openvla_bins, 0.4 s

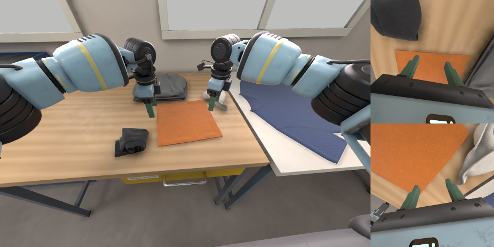R 124 -88 534, -1 69 72, 47 -63 62, 65. L -134 -60 510, -1 69 72, -4 -72 69, 64. Base. Head -6 46. Camera 1212, 0 -70 -72

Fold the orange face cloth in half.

123 139 143 129 89 87 151 136 137 143 128 121 121 148 128 128 128 128 128
